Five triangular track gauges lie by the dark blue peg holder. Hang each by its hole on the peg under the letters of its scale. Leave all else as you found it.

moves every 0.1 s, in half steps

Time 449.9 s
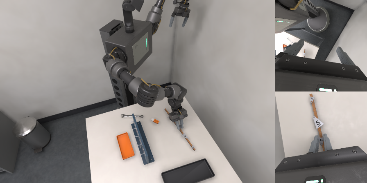C547 R552751393517590460408500462017e499658391 L562652552474596493588527540110e557589622

R500474500
hold
R499500499
hold
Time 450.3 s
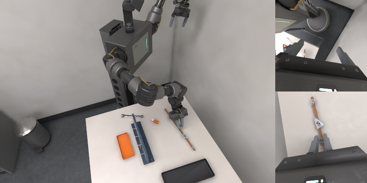C547 R552749393516590460408500462017e499656391 L562652552474596494588527540110e557589622

R497496497503502500500
R480484484508508497500
R459470470514514491500e434476462
R444458458521520487500
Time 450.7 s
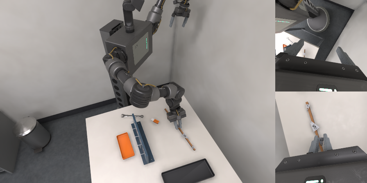C547 R546744389517592465405506469017e491653386 L562652552474596493588527540110e557589622

R433454451524524487500
R432454450526524486500
R433456451525524485500
R438458452525524485500
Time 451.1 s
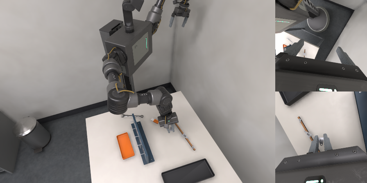C547 R532734378523595479403521489017e465650377 L562652552474596493588527540110e557589622

R436462454525526485500
R439464454525526485500
R441468455525524485500
R442472457525524485500
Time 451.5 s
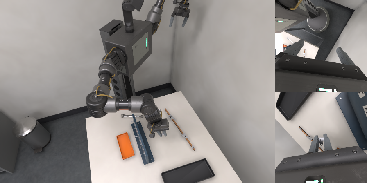C547 R520728369530595491405530510017e440651375 L562652552474596493588527540110e557589622

R442476459525524485500
R444480461525524485500
R445482462525524485500
R447486463525524485500
